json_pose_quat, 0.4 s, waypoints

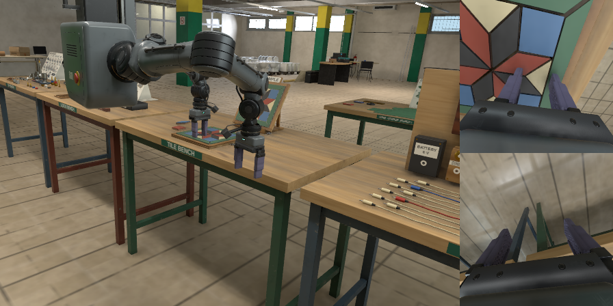R 332 -450 55, 0 0 -100, 0 100 0, 94. L 477 99 33, 0 0 -100, -99 -17 0, 48. Base. Camera -388 -1309 460, 57 76 -30, 81 -59 5
{"right": {"position": [0.332, -0.450, 0.055], "rotation": [0.000, 0.000, 1.000, 0.000], "gripper": 0.094}, "left": {"position": [0.477, 0.099, 0.033], "rotation": [0.001, 0.765, -0.644, 0.001], "gripper": 0.048}, "base": [0.000, 0.000, 0.000]}

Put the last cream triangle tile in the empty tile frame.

{"left": {"position": [0.473, 0.103, 0.060]}}
